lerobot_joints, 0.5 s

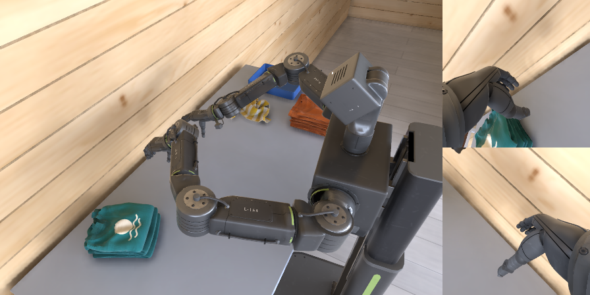R joints 102 47 -116 100 33 -38 83, 648 -176 147, 36 11 -93, 92 13 37, 81, tips 12 -11 103, 18 89 104, 4 90 105, -11 90 102, -24 88 85. L joints 97 23 -95 86 53 -68 70, 654 45 202, 17 0 -98, -98 3 -17, 50, tips 13 -8 105, 18 -70 105, 3 -71 105, -11 -71 102, -22 -70 93. Torso joints 668. Base. Camera 106 679 981, 32 -66 -68, -92 -40 -5
{"right_j1.pos": 101.9, "right_j2.pos": 47.0, "right_j3.pos": -115.6, "right_j4.pos": 100.4, "right_j5.pos": 32.8, "right_j6.pos": -38.1, "right_j7.pos": 83.1, "right_grip.pos": 100, "right_thumb_x.pos": 12.5, "right_thumb_y.pos": -10.5, "right_thumb_z.pos": 103.2, "right_index_x.pos": 17.8, "right_index_y.pos": 89.4, "right_index_z.pos": 103.8, "right_middle_x.pos": 3.6, "right_middle_y.pos": 89.8, "right_middle_z.pos": 105.4, "right_ring_x.pos": -10.6, "right_ring_y.pos": 90.3, "right_ring_z.pos": 102.3, "right_little_x.pos": -23.7, "right_little_y.pos": 88.3, "right_little_z.pos": 85.5, "left_j1.pos": 97.3, "left_j2.pos": 23.3, "left_j3.pos": -94.6, "left_j4.pos": 85.5, "left_j5.pos": 53.3, "left_j6.pos": -67.9, "left_j7.pos": 69.7, "left_grip.pos": 62, "left_thumb_x.pos": 12.8, "left_thumb_y.pos": -7.8, "left_thumb_z.pos": 104.8, "left_index_x.pos": 17.7, "left_index_y.pos": -70.4, "left_index_z.pos": 105.1, "left_middle_x.pos": 3.1, "left_middle_y.pos": -71.2, "left_middle_z.pos": 105.4, "left_ring_x.pos": -10.6, "left_ring_y.pos": -71.5, "left_ring_z.pos": 101.8, "left_little_x.pos": -22.4, "left_little_y.pos": -70.0, "left_little_z.pos": 93.0, "t1.pos": 668.5, "forward.pos": 0.0, "left.pos": 0.0, "turn_left.pos": 0.0}

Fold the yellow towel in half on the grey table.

{"right_j1.pos": 101.9, "right_j2.pos": 47.1, "right_j3.pos": -115.6, "right_j4.pos": 100.4, "right_j5.pos": 32.8, "right_j6.pos": -38.1, "right_j7.pos": 83.0, "right_grip.pos": 100, "right_thumb_x.pos": 13.3, "right_thumb_y.pos": -10.8, "right_thumb_z.pos": 103.3, "right_index_x.pos": 17.7, "right_index_y.pos": 89.3, "right_index_z.pos": 103.9, "right_middle_x.pos": 3.5, "right_middle_y.pos": 90.1, "right_middle_z.pos": 105.1, "right_ring_x.pos": -10.4, "right_ring_y.pos": 90.5, "right_ring_z.pos": 102.6, "right_little_x.pos": -23.6, "right_little_y.pos": 88.5, "right_little_z.pos": 85.4, "left_j1.pos": 97.4, "left_j2.pos": 23.3, "left_j3.pos": -94.6, "left_j4.pos": 85.6, "left_j5.pos": 53.3, "left_j6.pos": -67.9, "left_j7.pos": 69.7, "left_grip.pos": 63, "left_thumb_x.pos": 12.5, "left_thumb_y.pos": -7.2, "left_thumb_z.pos": 104.5, "left_index_x.pos": 17.7, "left_index_y.pos": -70.8, "left_index_z.pos": 105.2, "left_middle_x.pos": 3.2, "left_middle_y.pos": -71.2, "left_middle_z.pos": 105.0, "left_ring_x.pos": -10.5, "left_ring_y.pos": -71.5, "left_ring_z.pos": 101.8, "left_little_x.pos": -23.0, "left_little_y.pos": -72.7, "left_little_z.pos": 91.6, "t1.pos": 668.5, "forward.pos": -23.3, "left.pos": -151.9, "turn_left.pos": -2.2}
